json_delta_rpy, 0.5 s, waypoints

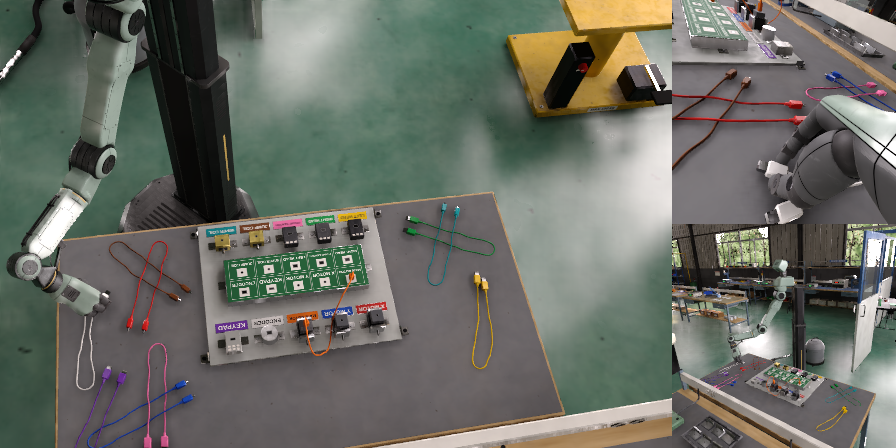R 535 227 819, -32 0 -95, -1 100 0, 4, tips 19 40 149, 21 73 151, 8 53 84, -14 49 74. Base. Camera 858 1120 2754, -43 -23 -87, -59 80 8

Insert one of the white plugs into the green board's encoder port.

{"arm": {"position": {"x": 0.4, "y": -2.8, "z": -2.2}, "rotation": {"roll": 0.3, "pitch": 16.5, "yaw": -27.5}, "grip": 0.00, "thumb": {"thumb_x": 1.3, "thumb_y": 3.8, "thumb_z": -0.8}, "index": {"index_x": 0.5, "index_y": -4.4, "index_z": -1.1}, "middle": {"middle_x": 0.0, "middle_y": 0.0, "middle_z": -0.2}, "ring": {"ring_x": 0.0, "ring_y": 0.0, "ring_z": 0.6}}, "base": {"forward": 0.2, "left": 0.0, "turn_left": 0.0}}
